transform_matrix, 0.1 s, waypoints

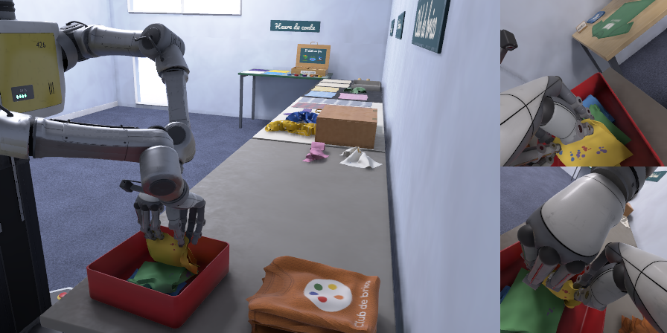R 695 -175 113, 0 1 -100, 3 100 1, 0, tips 17 39 134, 26 52 135, 9 55 136, -11 51 132. L 612 -182 114, 0 -1 -100, 3 100 -1, 0, tips 16 -38 135, 26 -54 136, 6 -54 136, -12 -52 132. Base. Camera 1094 -924 586, -29 90 -33, 95 32 3
right matrix: -1.000 0.031 -0.004 0.695 0.031 0.999 0.015 -0.175 0.004 0.015 -1.000 0.113; gripper: 0.000; thumb: 0.017 0.039 0.134; index: 0.026 0.052 0.135; middle: 0.009 0.055 0.136; ring: -0.011 0.051 0.132
left matrix: -1.000 0.028 -0.002 0.612 0.028 1.000 -0.010 -0.182 0.002 -0.011 -1.000 0.114; gripper: 0.000; thumb: 0.016 -0.038 0.135; index: 0.026 -0.054 0.136; middle: 0.006 -0.054 0.136; ring: -0.012 -0.052 0.132
base: 0.000 0.000 0.000

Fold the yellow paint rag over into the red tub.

right matrix: -1.000 0.028 -0.002 0.695 0.028 1.000 0.008 -0.200 0.003 0.008 -1.000 0.093; thumb: 0.020 0.073 0.119; index: 0.020 0.034 0.127; middle: 0.006 0.043 0.130; ring: -0.012 0.052 0.132
left matrix: -1.000 0.026 -0.001 0.611 0.026 1.000 -0.011 -0.207 0.001 -0.011 -1.000 0.095; thumb: 0.020 -0.072 0.119; index: 0.019 -0.035 0.126; middle: 0.005 -0.045 0.131; ring: -0.012 -0.051 0.132
base: 0.000 -0.001 0.000
